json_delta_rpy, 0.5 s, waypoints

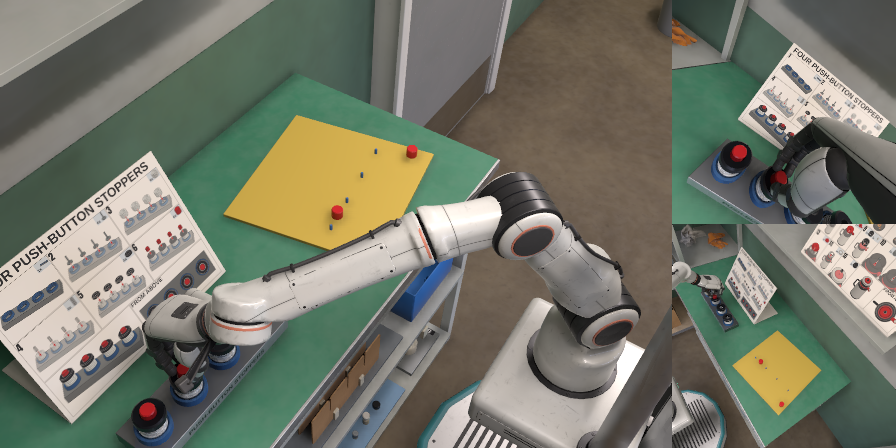R 601 486 108, 4 0 -100, 100 -1 4, 17, tips 21 46 176, 34 84 178, 8 86 179, -15 61 79, -31 59 72. Base. Camera 15 884 1201, 38 -56 -74, -83 -56 0

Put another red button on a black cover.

{"arm": {"position": {"x": 0.2, "y": -0.1, "z": -0.6}, "rotation": {"roll": 0.1, "pitch": -0.1, "yaw": 0.0}, "grip": 0.18, "thumb": {"thumb_x": 0.0, "thumb_y": -2.9, "thumb_z": 0.4}, "index": {"index_x": 0.1, "index_y": 4.2, "index_z": 0.1}, "middle": {"middle_x": 0.0, "middle_y": 3.4, "middle_z": 0.3}, "ring": {"ring_x": -0.2, "ring_y": 0.2, "ring_z": -0.5}, "little": {"little_x": 0.9, "little_y": -0.7, "little_z": 0.4}}, "base": {"forward": 0.2, "left": 0.2, "turn_left": 0.0}}
